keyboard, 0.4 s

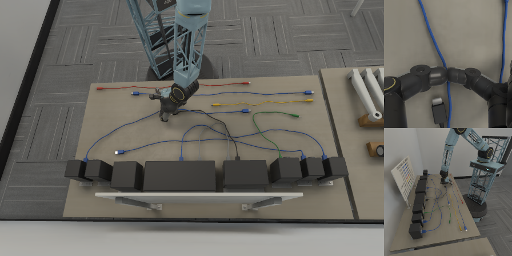R -217 954 492, -50 86 11, 4 -11 99, 0, tips 0 -12 158, 30 102 174, 0 6 161, -30 102 174. Base. Camera 976, -7 92 38, 100 7 0

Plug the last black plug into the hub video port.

> r2 thumb 0 -4 3 middle 0 6 4 ring 0 -3 1
